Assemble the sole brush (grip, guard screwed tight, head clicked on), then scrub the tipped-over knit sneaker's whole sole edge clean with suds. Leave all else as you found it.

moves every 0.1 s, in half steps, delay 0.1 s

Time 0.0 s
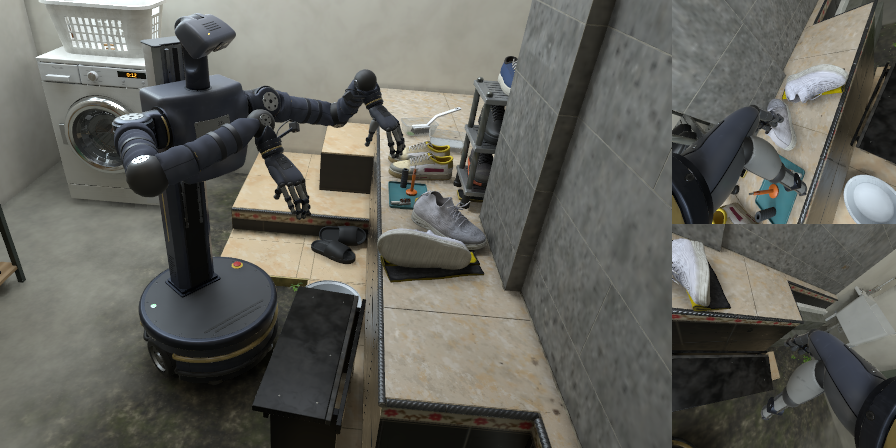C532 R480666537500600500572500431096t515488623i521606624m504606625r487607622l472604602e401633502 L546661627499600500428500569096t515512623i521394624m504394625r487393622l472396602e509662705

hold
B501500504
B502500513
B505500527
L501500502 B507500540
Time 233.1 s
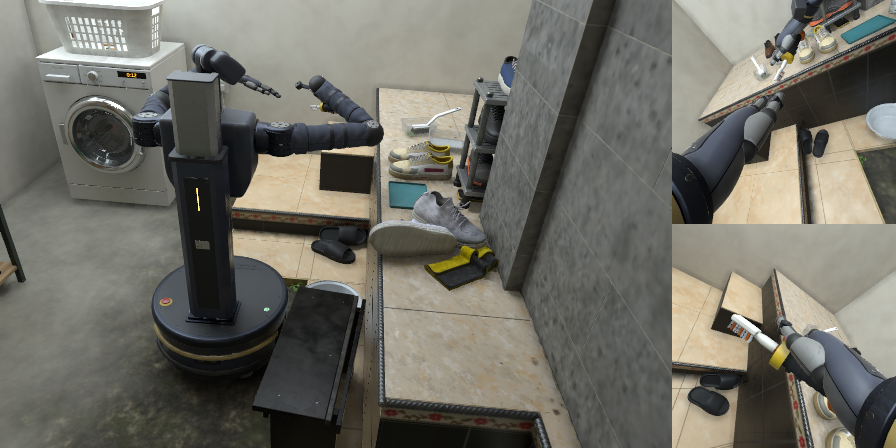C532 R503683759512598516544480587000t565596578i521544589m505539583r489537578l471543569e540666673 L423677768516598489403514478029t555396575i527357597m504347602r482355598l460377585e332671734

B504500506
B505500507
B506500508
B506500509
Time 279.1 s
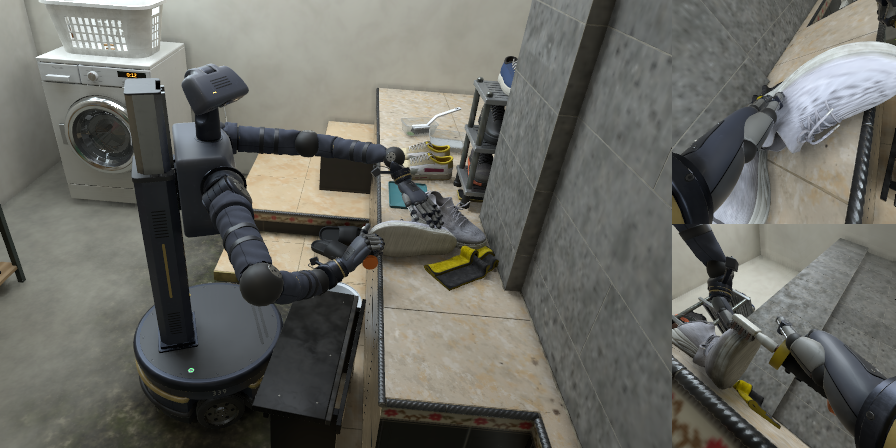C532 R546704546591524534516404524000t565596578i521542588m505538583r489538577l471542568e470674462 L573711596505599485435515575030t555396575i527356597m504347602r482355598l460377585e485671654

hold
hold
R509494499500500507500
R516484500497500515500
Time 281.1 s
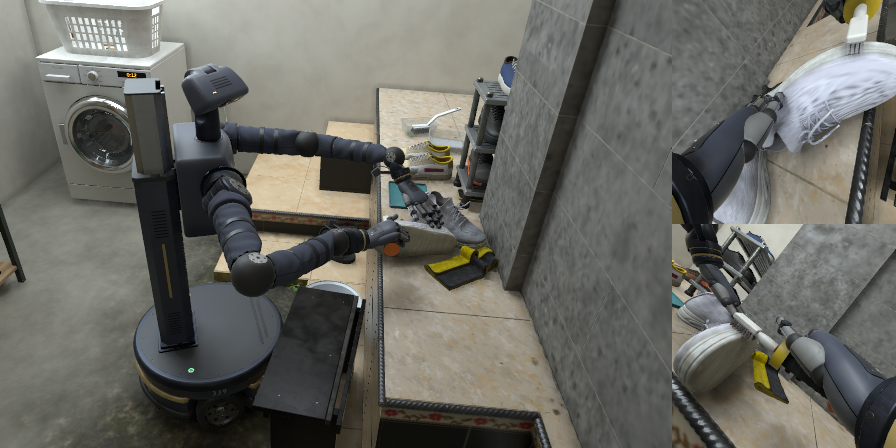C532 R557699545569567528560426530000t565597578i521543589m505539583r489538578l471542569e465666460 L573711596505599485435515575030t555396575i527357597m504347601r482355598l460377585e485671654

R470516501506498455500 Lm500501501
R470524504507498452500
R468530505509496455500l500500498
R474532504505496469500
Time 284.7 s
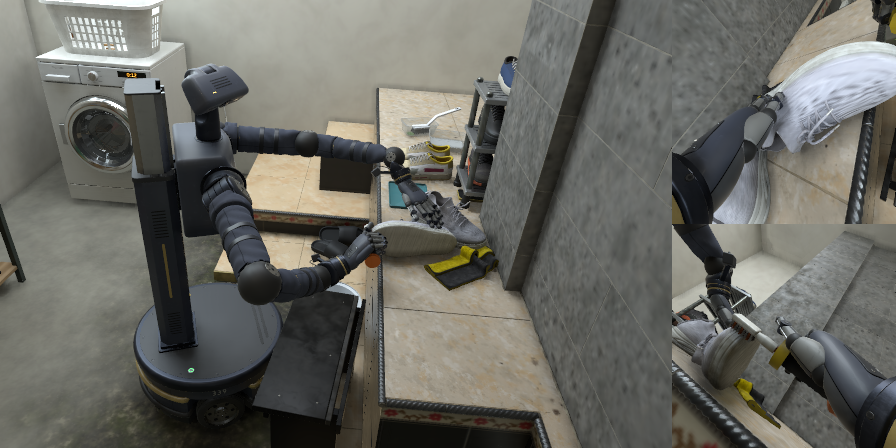C532 R547704546590526534518405524000t565596578i521542589m505538583r489538577l472542568e469674462 L573711596505599485435515575030t555396575i527356596m504346601r482355598l460377585e485671654

R510488501498500508500i500499495
R524470502496502528500
R537466499491504545500i500498492m500500491r500499494l500499498
R538476498490504550500 Li500514513
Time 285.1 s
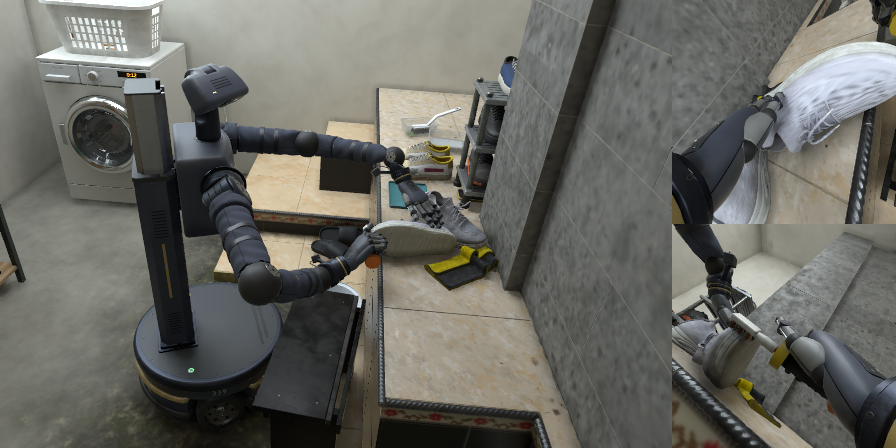C532 R549702546589531534523406525000t565596578i521542588m505538583r489538577l472542568e469672461 L573711596505599485435515575030t555396575i526356597m504347601r482355598l460377585e485671654

R532486500491504545500
R521488500494502534500
R513484499496502521500i500499494m501501493r500500496 Li500513512
R513480499498502520500
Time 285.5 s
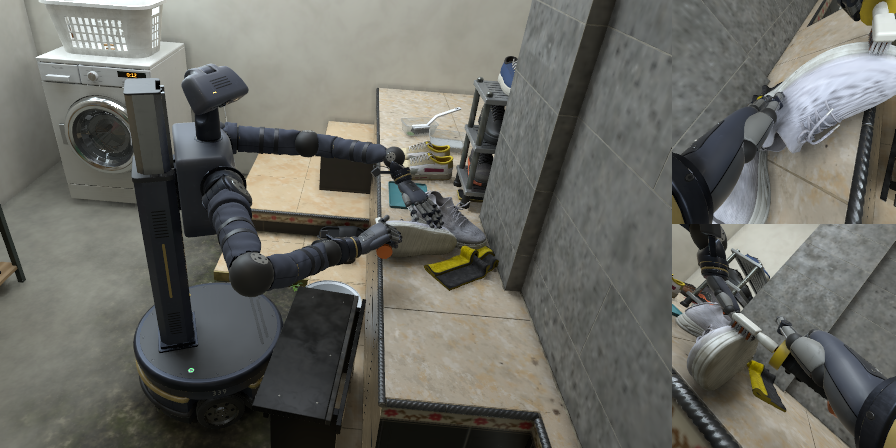C532 R555699546575559530551420530000t565596578i521542588m505538582r489537576l472541568e465666459 L573711596505599485435515575030t555396575i527356597m504347601r482355598l460377585e485671654

R521478500496504525500
R527478498494504529500
R531482501495502531500
R537492499494502534500 Li500514512
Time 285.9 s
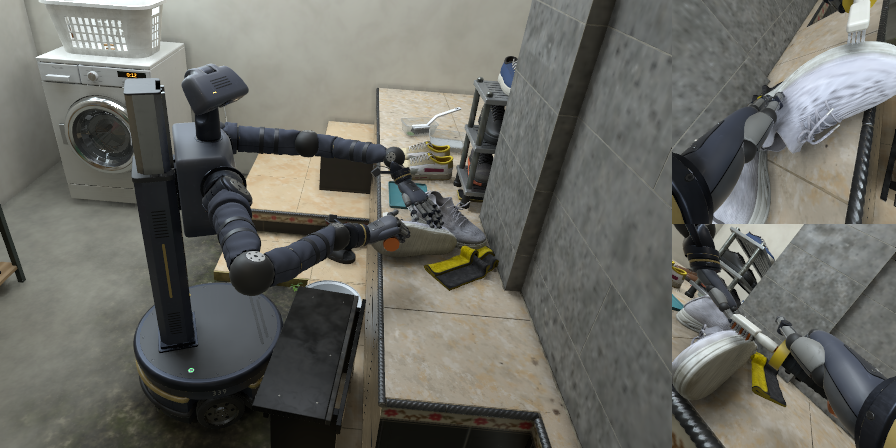C532 R558695545564572526565431531000t565596578i521542588m505538583r489538577l472541568e466665460 L573711596505599485435515575030t555396575i527356597m504347601r482355598l460377585e485671654

R544502500493504536500e546522519 Le502498487
R547506500493504536500
R560506500493506539500i500500496m500501497r500501498l500500499 Li500514513m500501501
R576510499491514545500 Li500513513
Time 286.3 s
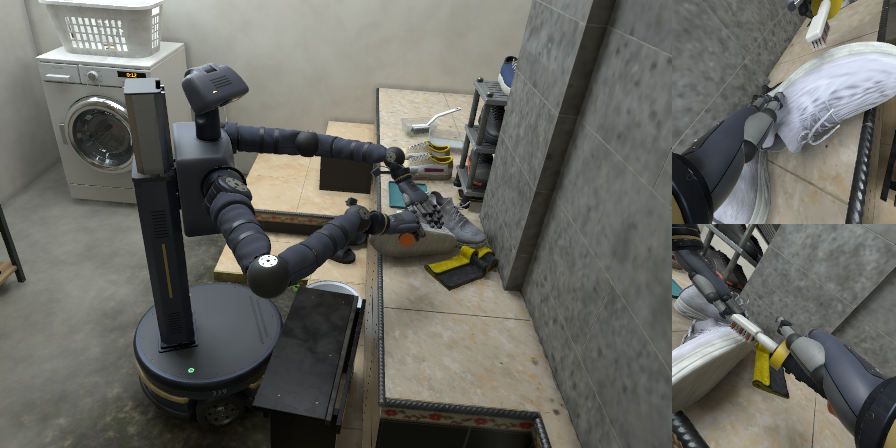C532 R567694545544587521581451532000t565596578i521542588m505538583r489538577l472541568e475670464 L573711596505599485435515575029t555396575i527357597m504347601r482355598l460377585e485671654

R593514504491530528500e597524571
R604520507488546507500l500500499 Li499514513m500501502
R598522512482544513500 Li499514513
R581522524479532535500r500500497
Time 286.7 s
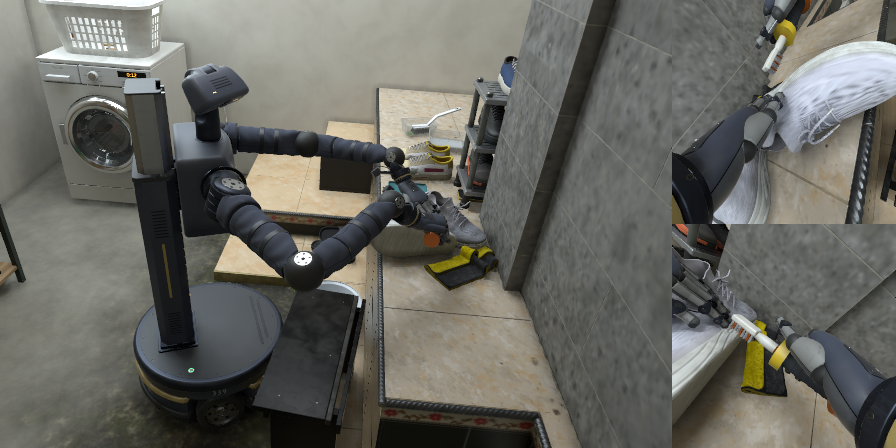C532 R585697545528596508594471515000t565596578i521543589m505539584r489538577l471542568e495676479 L573711596505599484435515575030t555396575i527356596m504346602r482355598l460377585e485672654

R564520534480524544500 Lm500501501
R552518537480520542500i501497492m500499491r500499494l500499498 Lm501500500
R543518530482516536500
R532514523486512527500
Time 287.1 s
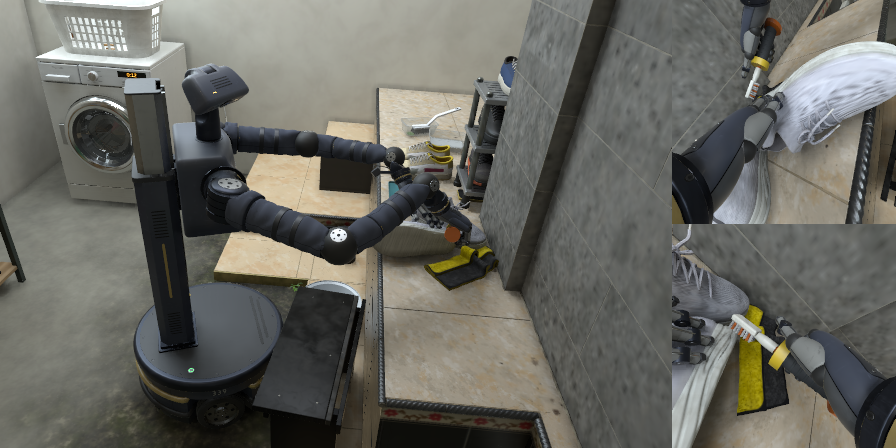C532 R598702551499600491600501499000t565596578i521542588m505538583r489538577l471542568e514673506 L573711596505599484435515575030t555396575i527357597m504347602r482355598l460377585e485672654

R522510515491508517500
R512506505
R504504500498502501500i500499494m500501493r500500496 Lm500500499
hold
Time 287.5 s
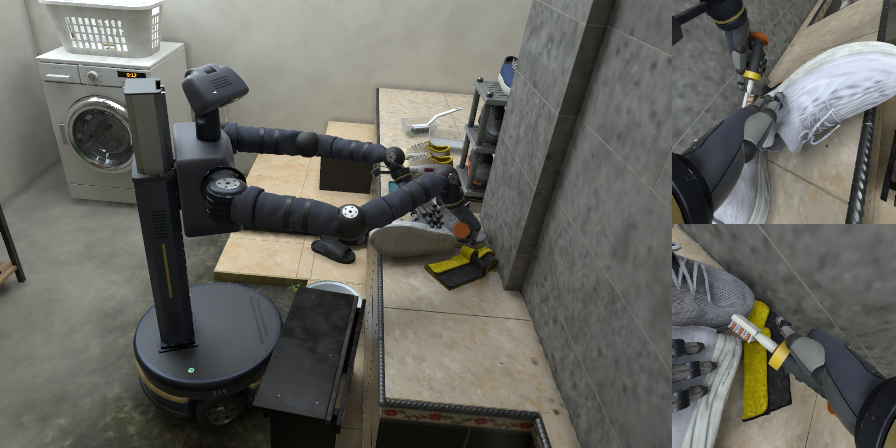C532 R602703555484598485599515493000t565596578i521542588m505538582r489538576l472541568e519669522 L573711596505599484435515575030t555396575i527357597m505346602r482355598l460377585e485672654

Lm500501500
Lm500500501
hold
hold
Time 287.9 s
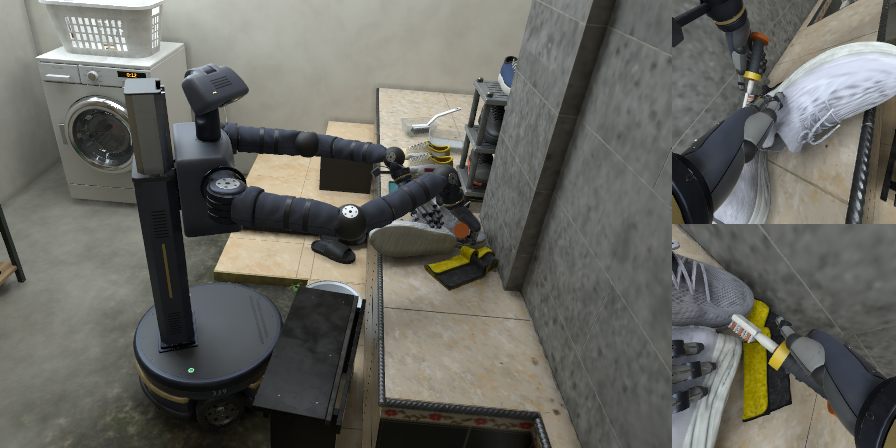C532 R602704555484598485599515492000t565596578i521542588m505538583r489538576l472541568e519669523 L573711596505599484435515575030t555396575i527357597m505346601r482355598l460377585e485672654

R497504499501500497500
R491506501500500493500 Lm500500499
R482510501501502490500
R478512501503502489500 Lm500499498
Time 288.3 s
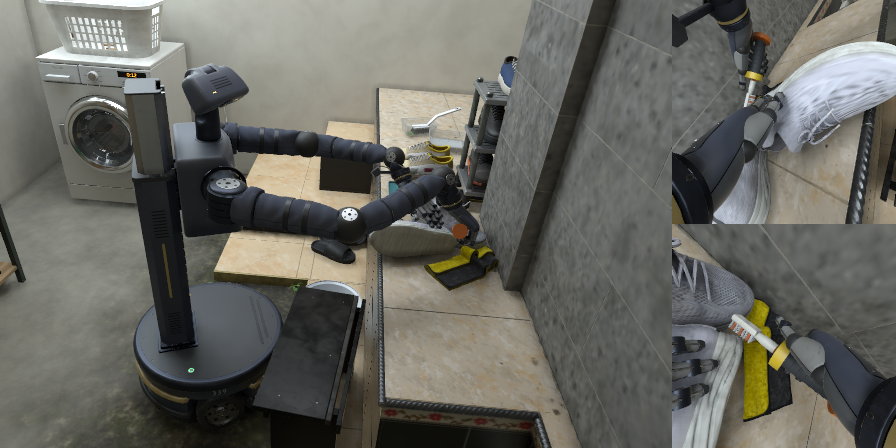C532 R601704554486598485599513492000t565596578i521542588m505538583r489538576l471541568e518670520 L573711596505599484435515575030t555396575i527357597m505346602r482355598l460377585e485672654

R479512500503502489500 Lm500500501
R488510503501502495500
R501508506496502509500
R514508508493500523500i500499496m500500497r500500497l500500499 Li500513513m500500499
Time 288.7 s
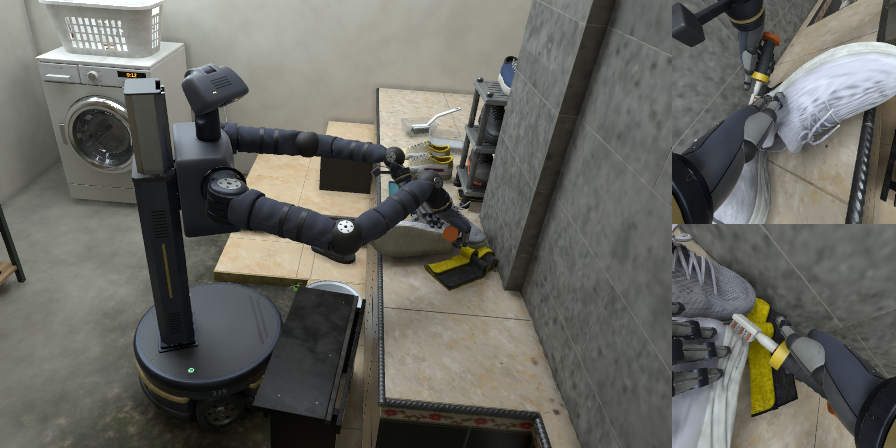C532 R597706555494599487599505490000t565596578i521542588m505538583r489538576l471541568e516674512 L573711596505599485435515575030t555396575i527357597m505345601r482355598l460377585e485672654

R522514510491500528500i500499495m500500496 Lm500499498
R528520512491498528500 Lm500501500
R528524512491498524500 Li499513512m500500499
R525524511494496517500i500498492m500500491r500499494l500500498 Li499513513m499500500
